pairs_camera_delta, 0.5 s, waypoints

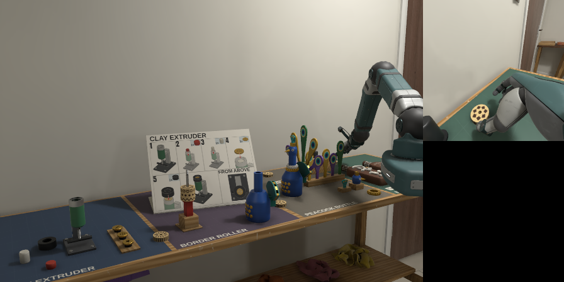R 665 68 2049, -48 62 62, 69 -16 70, 45, tips 15 6 124, 15 88 126, 6 44 74. Base. Camera 1328, -2 -98 -19

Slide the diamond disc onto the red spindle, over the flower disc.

position x=-3 y=+7 z=+6 rotation rx=+0.1 ry=+0.4 rz=+0.8 grip=-1 thumb thumb_x=+0 thumb_y=+1 thumb_z=+0 index index_x=+0 index_y=-1 index_z=+0 middle middle_x=+0 middle_y=+0 middle_z=+0 | base forward=+0 left=+0 turn_left=+0.0
